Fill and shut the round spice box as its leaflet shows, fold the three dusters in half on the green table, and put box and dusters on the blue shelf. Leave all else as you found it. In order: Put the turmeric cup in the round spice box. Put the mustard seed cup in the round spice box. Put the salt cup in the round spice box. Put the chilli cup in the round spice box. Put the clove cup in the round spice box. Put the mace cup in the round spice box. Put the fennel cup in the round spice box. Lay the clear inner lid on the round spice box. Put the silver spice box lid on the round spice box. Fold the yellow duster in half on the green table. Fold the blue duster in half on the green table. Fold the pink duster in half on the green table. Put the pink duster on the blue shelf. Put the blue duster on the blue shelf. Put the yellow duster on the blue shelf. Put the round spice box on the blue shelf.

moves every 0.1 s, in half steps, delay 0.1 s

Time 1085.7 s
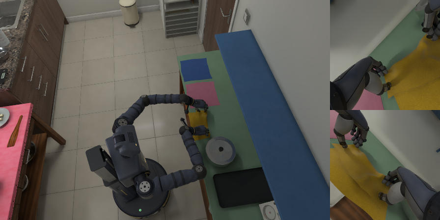C559 R547894429526597503591475533027t515526624i521568626m504568625r488568622l472570609e531841341 L551894477526597503404526508026t515474624i521432626m504432625r488432621l472430609e438869489

R499504499 L494504500
R497504494 L490504498t501501501
R496504493 L488504495
R496504493t500498501 L485504495t501504501
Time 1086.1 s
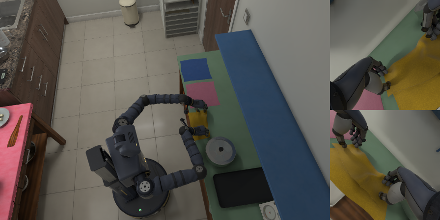C559 R547894428526597503591475532025t516528624i521568626m504568625r488568622l472570609e531841340 L549895476526597503404526508023t515471624i521432626m504432625r488432621l472430609e436869490

R496504493 L485504495t501505501
R495502494t499496501 L485504495t501506501
R493502493t499495501 L485504495
R493502493t498494501 L485504495t501507501
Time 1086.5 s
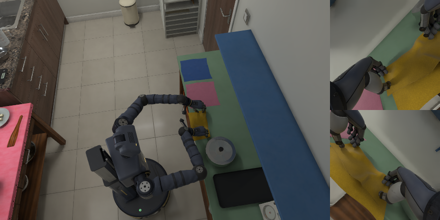C559 R546894427526597503591475532024t516529624i521568626m504568625r488568622l472570609e532841339 L546895475526596503404526508023t515471624i521432626m504432625r488432621l472430609e433870491

R496504493 L485504495
R497504494t498494501 L486504496t501507501
R497504494t498493501 L490504498t501507501
Lt501507501
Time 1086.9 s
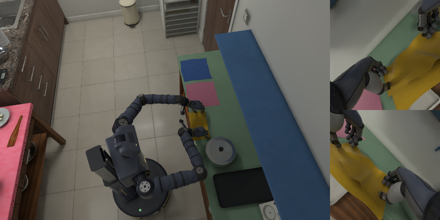C559 R545894426526597503591474532025t516528624i521568626m504568625r488568622l472570609e532841338 L544894474526596503404526508025t515473624i521432626m504432625r488432621l472430609e431870492

Rt498492500
hold
hold
Lt501506501
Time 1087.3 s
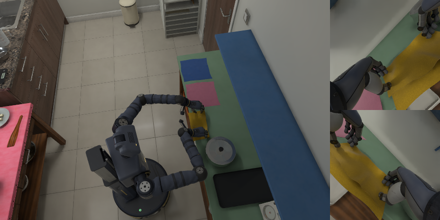C559 R545894425526597503591475532027t515526624i521568626m504568625r488568622l472570609e532841338 L543894474526597503404526508026t515474624i521432626m504432625r488432621l472430609e431870492

hold
Rt499494501
L497506500t501506501
R499504499 L493506498
R496504496t499494502 L490506498
R493504495 L488506495
R493504495 L485506495
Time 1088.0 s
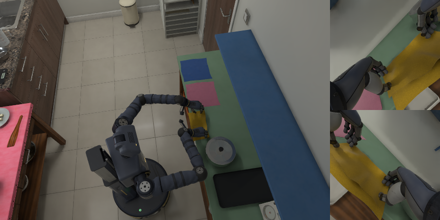C559 R544894425526597503591474532027t515526624i521568626m504568625r488568622l472570609e532841338 L542894474526596503404526508026t515474624i521432626m504432625r488432621l472430609e430870492

R493504495 L485506495
R493506493 L485506495
R493506493 L485506495
R492506494 L483506493
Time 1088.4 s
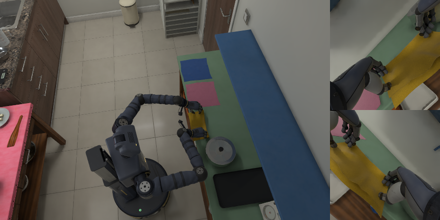C559 R543894424526597503591474532026t515527625i521568626m504568625r488568622l472570609e532841337 L539894473526596503404526508026t515474624i521432626m504432625r488432621l472430609e427870493

R493506495 L483506493
R495506494 L485506495
R493506493t499493500 L485506495
R493506493 L485506495
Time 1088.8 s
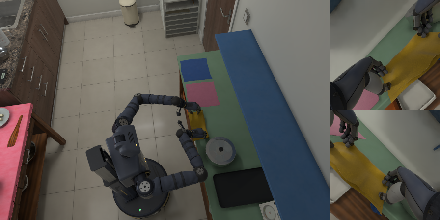C559 R542894423526597504591474532026t515527625i521568626m504568625r488568622l472570609e532842337 L536894472526596503404526508026t515474624i521432626m504432625r488432621l472430609e424870494

L488506495
R497504497 L493506498
Lt501506500
L497506500
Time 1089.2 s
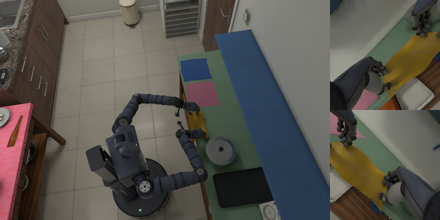C559 R541894422526597503591475532027t515526624i521568626m504568625r488568622l472570609e532842337 L534894471526596503404526508026t515474624i521432626m504432625r488432621l472430609e423870494

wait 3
Lt501505501
hold
R499502499 L500502500t500505502
R499496499t499494502e499488501 L500494500e499488501
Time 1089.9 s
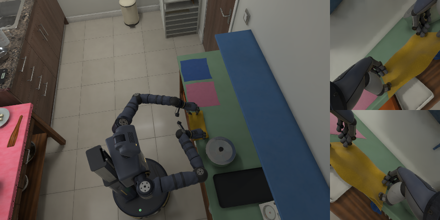C559 R541894422526597503591475532027t515526624i521568626m504568625r488568622l472570609e532842337 L534894471526597503404526508027t515475624i521432626m504432625r488432621l472430609e423870494

R500484500e499476501 L500484500e499476501
R500470500t499497501e499466501 L499470501e499466501
R500458500t500503499e500460500 L497460500t500497499e500462500
R500450500t501505499e500456500 L499450499t500495499e501456501
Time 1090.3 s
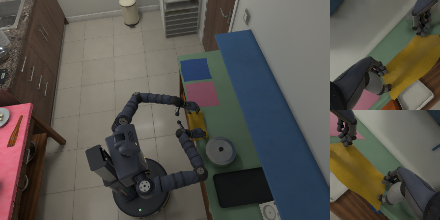C559 R541890422526597503591475533033t514520626i521568626m504568625r488568622l472570609e532835337 L534890471526597503404525508031t515479626i521432626m504432625r488432621l472430609e423864495

R500452500t501505499e500458500 L500452500e503458500
R500458500e500460500 L500458500e501460499
R500458500e500458500 L500458500e501458499
R500456500e500456500 L500456500e500456500
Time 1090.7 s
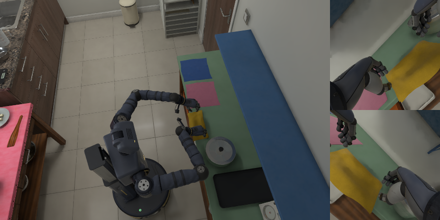C559 R541879422526597503591475533028t515525625i521568626m504568625r488568622l472570609e532825337 L534880471525597503404525508027t515475625i521432626m504432625r488432621l472430609e423854495

R499456499e500456500 L500456500e501456501
R499460499e500460500 L500460500e501460501
R500468500e500466500 L500466500e501466499
R500464500e500464500 L500464500e501464499
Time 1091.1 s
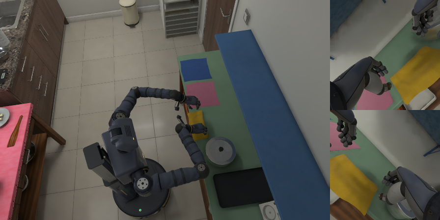C559 R541870422526597503591475533027t515526625i521568626m504568625r488568622l472570609e532817337 L534870471526597503404525508027t515475625i521432626m504432625r488432621l472430609e423846495

R500462500e500462500 L500462500e501462499
R500460500e500460500 L500460500e500460500
R500460500e500460500 L499460499e500460500
R500460500e500460500 L500458500e500460500
